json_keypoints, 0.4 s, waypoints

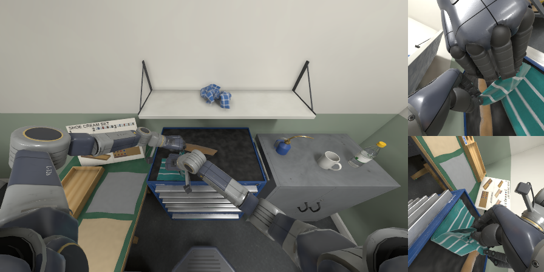R 491 138 1084, 50 -6 -86, 4 100 -5, 0, tips 14 43 124, 22 54 127, 4 46 124, -13 47 122, -28 49 110. L 595 131 1086, 38 -17 -91, 4 99 -17, 0, tips 16 -37 125, 19 -52 126, 4 -47 125, -13 -47 121, -27 -49 110. Base. Head 0 46. Camera 116 2 1698, 70 0 -72, 0 -100 0
{"right": {"points": [430.8, 144.7, 1187.5, 490.9, 127.6, 1084.5, 491.7, 147.6, 1083.6], "thumb": [13.6, 43.3, 124.1], "index": [22.5, 53.6, 126.6], "middle": [3.7, 46.2, 124.1], "ring": [-12.9, 47.0, 121.6], "little": [-27.8, 49.1, 109.6]}, "left": {"points": [549.7, 151.4, 1194.8, 595.4, 141.0, 1083.9, 594.7, 121.3, 1087.3], "thumb": [16.2, -37.1, 125.1], "index": [19.3, -51.6, 125.9], "middle": [4.4, -46.8, 125.3], "ring": [-12.7, -47.0, 121.2], "little": [-27.1, -48.8, 109.5]}, "base": [0.0, 0.0, 0.000], "head": [0.002, 0.798]}

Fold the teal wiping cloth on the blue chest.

{"right": {"points": [430.5, 188.4, 1163.6, 490.5, 167.6, 1061.3, 491.2, 187.5, 1059.6], "thumb": [17.2, 64.1, 115.1], "index": [19.3, 38.2, 120.3], "middle": [4.3, 42.5, 122.0], "ring": [-12.9, 47.7, 121.6]}, "left": {"points": [549.8, 187.0, 1171.1, 595.4, 181.0, 1059.8, 594.7, 161.2, 1062.4], "thumb": [17.7, -61.9, 115.3], "index": [19.4, -37.0, 120.1], "middle": [4.1, -41.4, 122.6], "ring": [-12.7, -47.2, 121.6], "little": [-27.1, -49.2, 109.5]}, "base": [-0.5, 0.0, 0.000]}
